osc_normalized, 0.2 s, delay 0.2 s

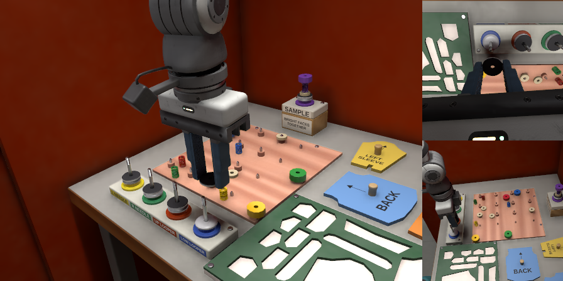R 434 -115 95, 4 0 -100, 45 89 1, 30. Base. Camera 7 -243 368, 86 25 -45, 23 -97 -9

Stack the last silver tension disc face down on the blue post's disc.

[-0.011, 0.003, -0.016, 0.001, 0.005, -0.016, 0.63, 0.000, 0.000, 0.000]
